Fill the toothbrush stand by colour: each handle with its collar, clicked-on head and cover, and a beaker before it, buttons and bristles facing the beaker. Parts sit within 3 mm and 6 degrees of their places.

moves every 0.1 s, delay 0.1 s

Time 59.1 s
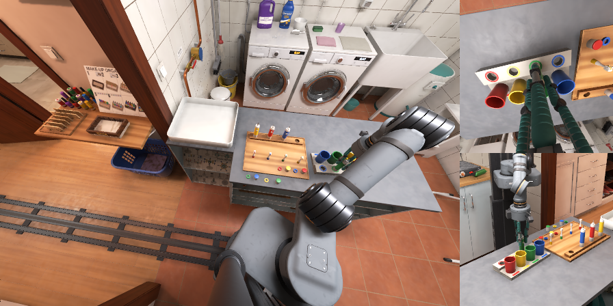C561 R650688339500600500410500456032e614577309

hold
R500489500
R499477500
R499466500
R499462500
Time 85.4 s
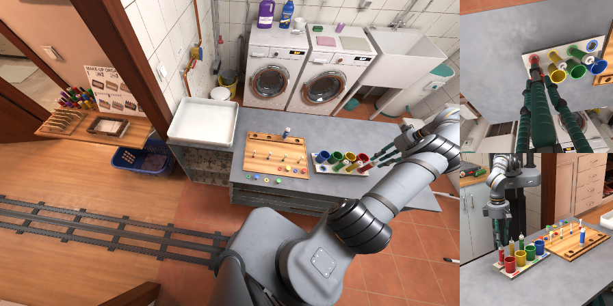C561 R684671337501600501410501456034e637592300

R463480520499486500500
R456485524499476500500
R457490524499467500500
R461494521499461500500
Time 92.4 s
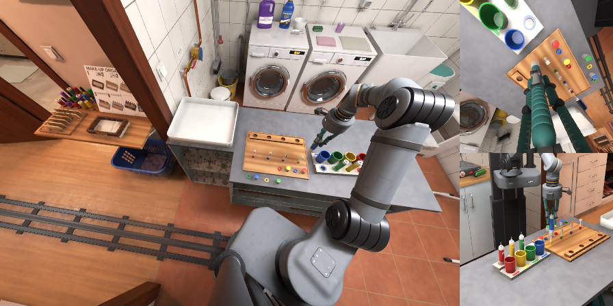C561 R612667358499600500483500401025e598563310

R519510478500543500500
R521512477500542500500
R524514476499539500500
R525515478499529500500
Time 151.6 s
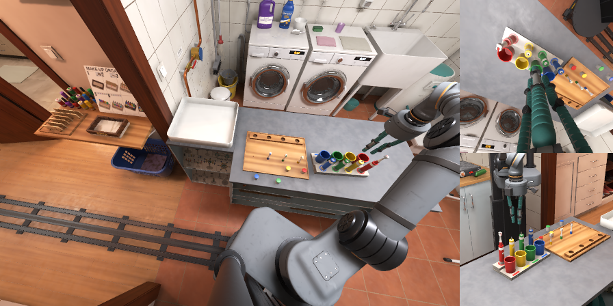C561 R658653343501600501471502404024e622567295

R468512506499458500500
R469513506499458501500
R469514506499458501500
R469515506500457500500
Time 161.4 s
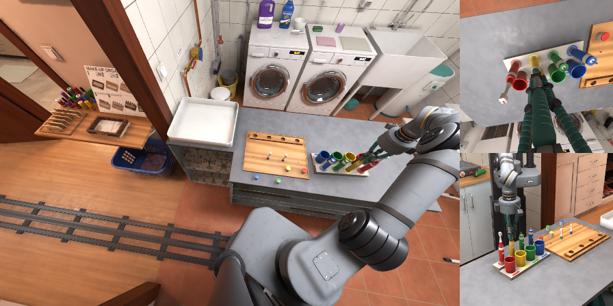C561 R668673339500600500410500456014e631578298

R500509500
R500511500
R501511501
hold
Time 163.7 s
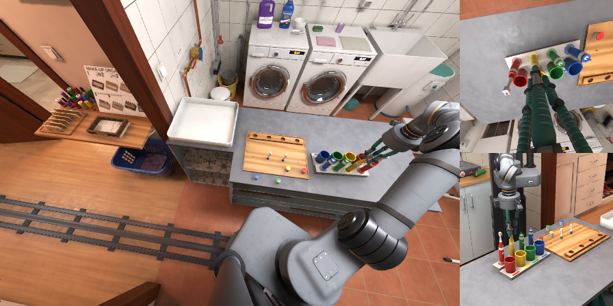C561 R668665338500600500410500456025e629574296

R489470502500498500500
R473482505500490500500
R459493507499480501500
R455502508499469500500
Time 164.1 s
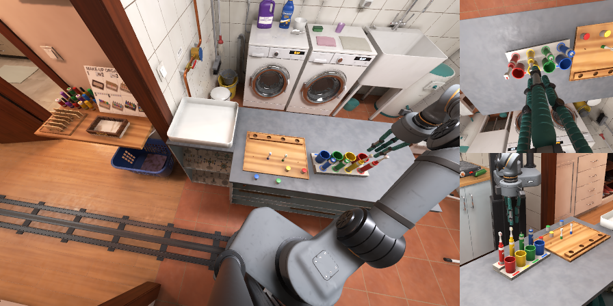C561 R659652340500600501415501447025e621565295

R459507509500462500500
R464510507500459501500e485495499
R467511506499457501500e487498500
R468512506499457500500
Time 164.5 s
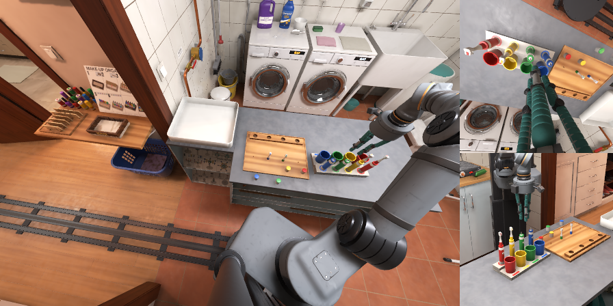C561 R644654343501600500450501413025e615561294

R467513507500457501500
R466514507500457501500
R468514506500458501500
R468514506500458501500
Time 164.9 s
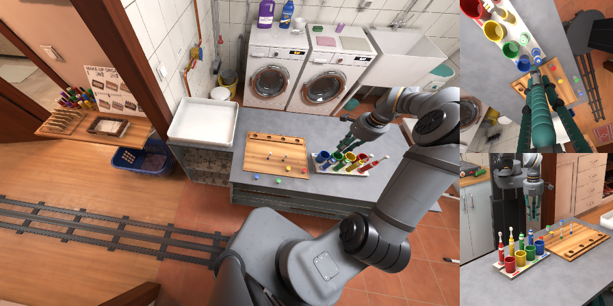C561 R630660345500600500513500401025e608560296

R468515506500457500500
R468516507500457500500
R468516507500457501500
R468516507500457501500
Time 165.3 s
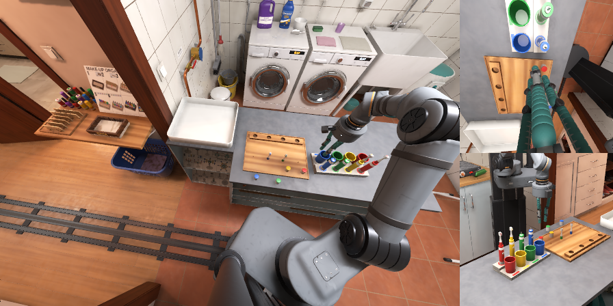C561 R614667348501600500575499434025e600562300

R469516506500457500500
R468516507500458500500
R467517507500458501500
R464518508500460501500
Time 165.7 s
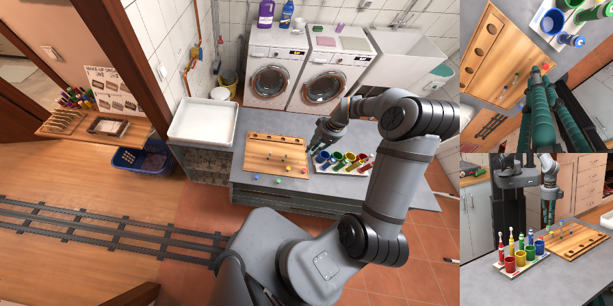C561 R600674351500600500600500492025e593564305

R461520508500464500500e479512511
R463518508501476500500
R469515506501488500500
R477510505500496501500
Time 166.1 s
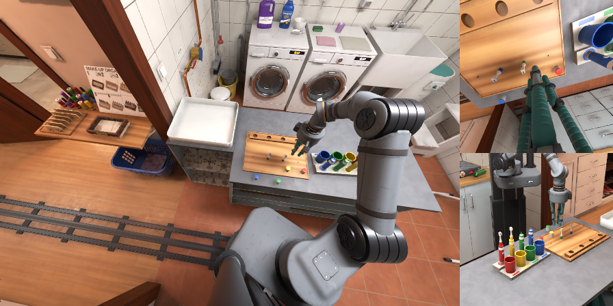C561 R586682354501600500594499535025e587568309

R484506504
R493503502
R498501500
hold
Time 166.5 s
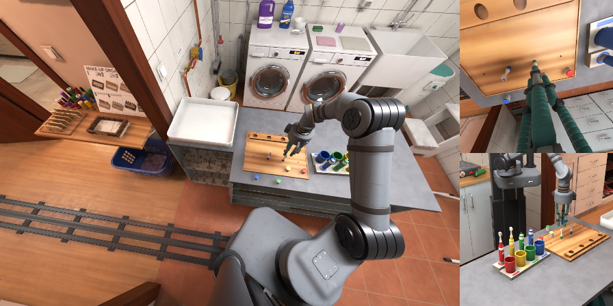C561 R579685355500600500592500538025e582570312

hold
hold
hold
hold
R500510501
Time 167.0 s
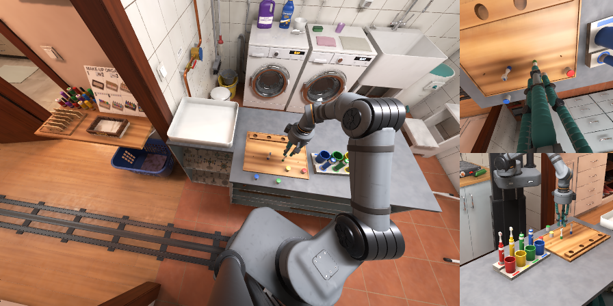C561 R579685355500600500592500538025e582570312

R500520502
R500528502
R500530501
R500531500
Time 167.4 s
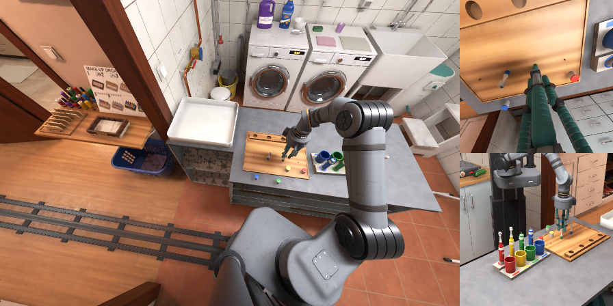C561 R579696356500600499592500538025e582577316

R500529500
R500522500
R500515500
R500507500
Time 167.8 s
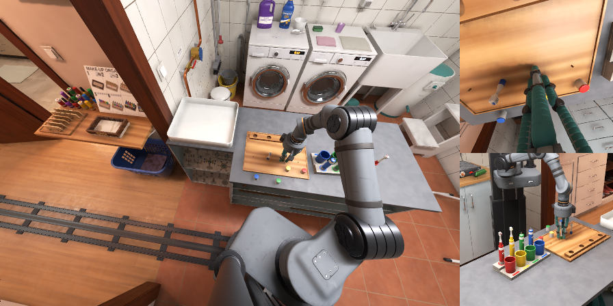C561 R579705356500600500593500538025e582583319

R500502500
hold
R500500500500500500483
hold
hold
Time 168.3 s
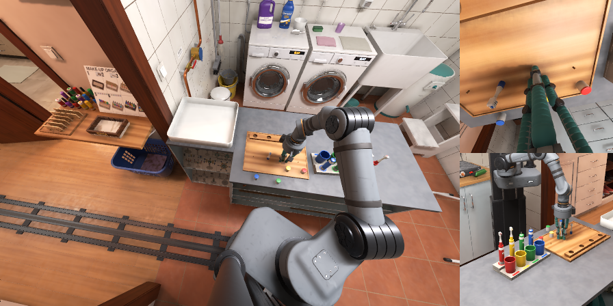C561 R579706356500600500593500538024e582585320

hold
hold
hold
hold
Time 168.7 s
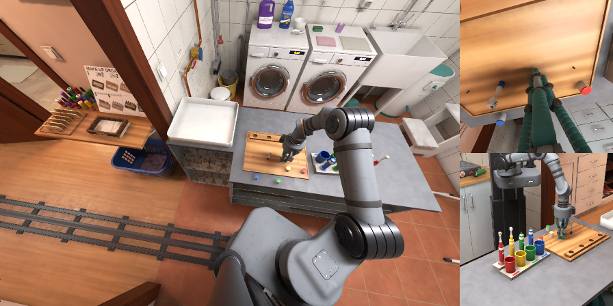C561 R579706356500600500593500538014e582585320

hold
hold
hold
R500489500
R502477499500501500500
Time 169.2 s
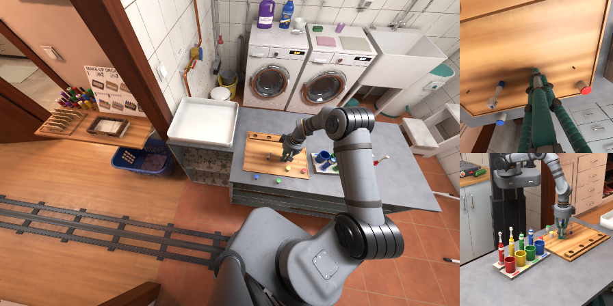C561 R579706356500600500593500538013e582585320

R511467497500506500500
R520464495500513500500
R525466495499525500500
R526471494499536500500
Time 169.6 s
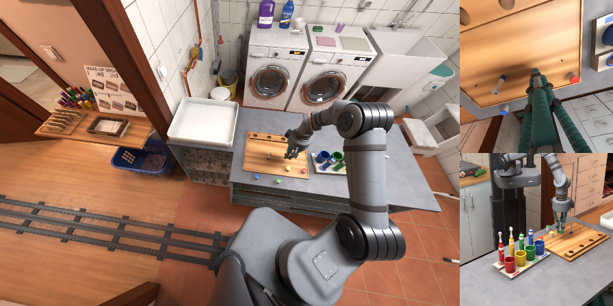C561 R583694355500600501596500529013e585575315

R524476495499542500500
R523479495500543500500
R524480495500543500500
R525481494499543500500e514492487
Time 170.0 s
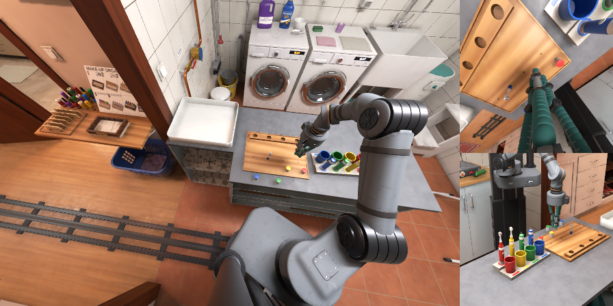C561 R594682353500600501596500472013e591568309

R525482494499543500500
R526484494500543500500
R526485493500543500500
R527486493500543500500
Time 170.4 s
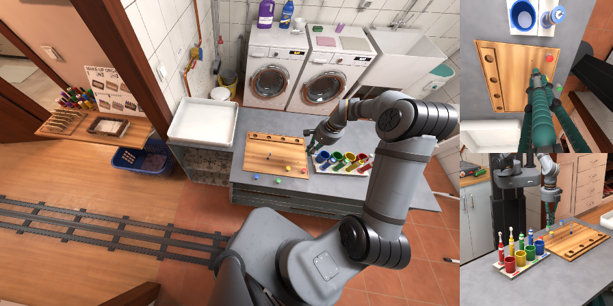C561 R605675350500600500559500419013e597564304

R528488493500543500500
R529489493499543500500
R529491493499543499500
R529492493500543499500
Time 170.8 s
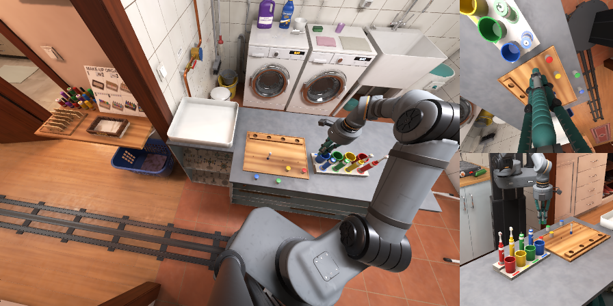C561 R617669348499600500499500400013e603562300

R530494492500543499500
R531495492500543500500
R535498491500542500500
R538500491500539500500
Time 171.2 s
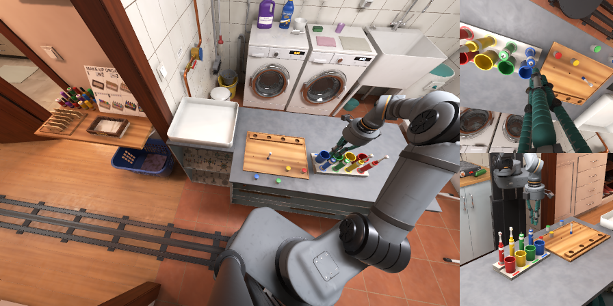C561 R630666344500600500438500421013e609562297

R537503490500528500500e521511495
R534504491500516499500e519512495
R526503494500507499500
R517502497
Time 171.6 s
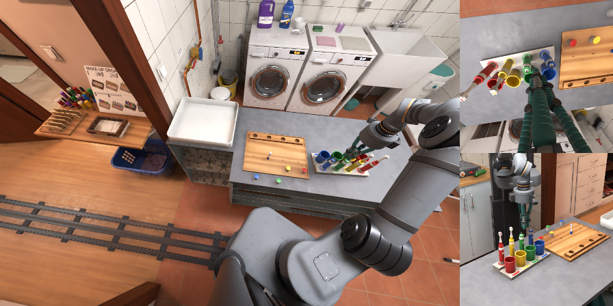C561 R645667340499600500411499454013e618566295

R507502499
R502501499
hold
hold
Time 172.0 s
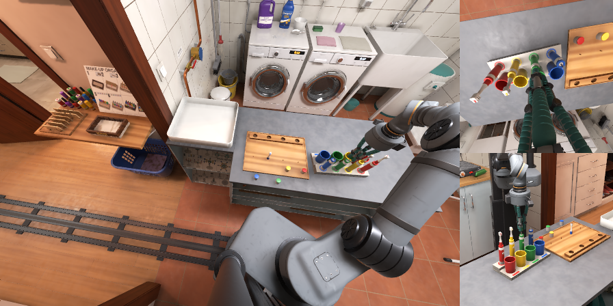C561 R650667339500600500410500456013e620567295

hold
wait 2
R500500501
R500502501500501500500
R500504501500502500500
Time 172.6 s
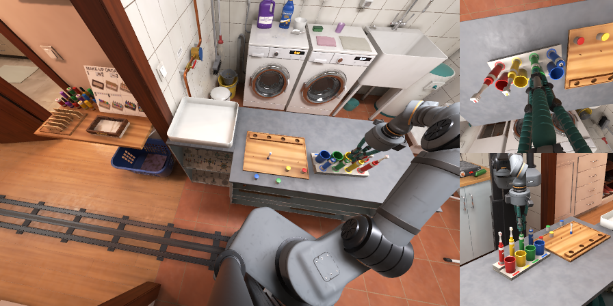C561 R650667340500600500410500456013e620567295

R500505501
R500504500
R500504500
R500504500
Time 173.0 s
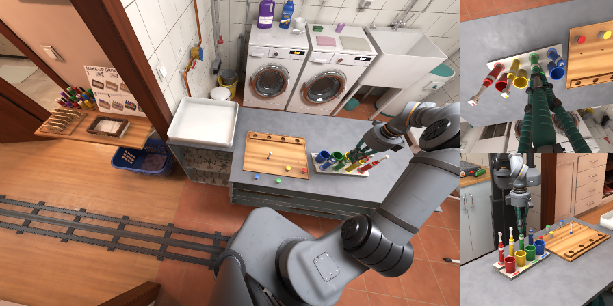C561 R650669340500600500410500457013e621568295

R500505500
R500505500
R500504500
R500503500
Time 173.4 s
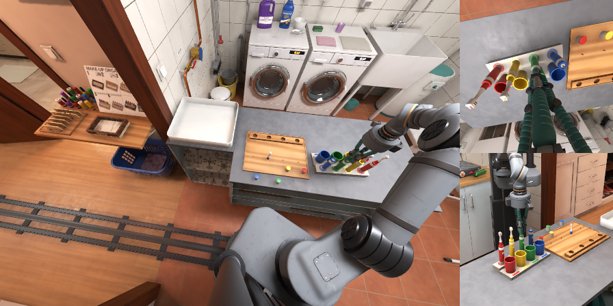C561 R650671340500600500410500457013e621569296

hold
hold
hold
R500504501
R500506501
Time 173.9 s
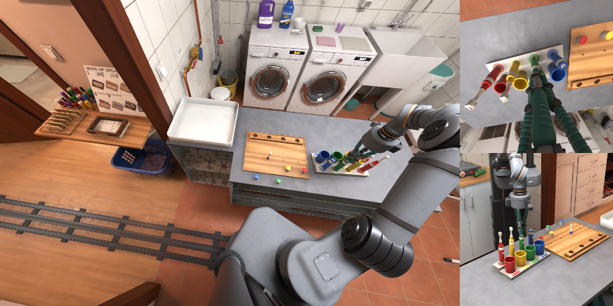C561 R650671340500600500410500457013e621569296

R500508501
R500507500
R500508500
R500510500
